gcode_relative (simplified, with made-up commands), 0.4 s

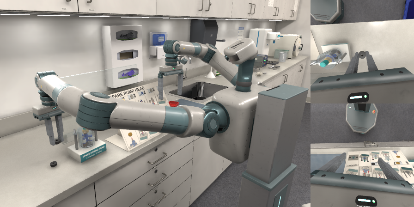R 435 80 235, 0 0 -100, 0 100 0, 128. L 472 691 144, 0 0 -100, -26 97 0, 27. Base. Camera -454 902 615, 73 -59 -34, -63 -78 0

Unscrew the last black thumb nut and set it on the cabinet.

T2 G91 G1 X-0.5 Y1.9 Z-74.3 A-0.3 B0.3 C-0.8 S17.7
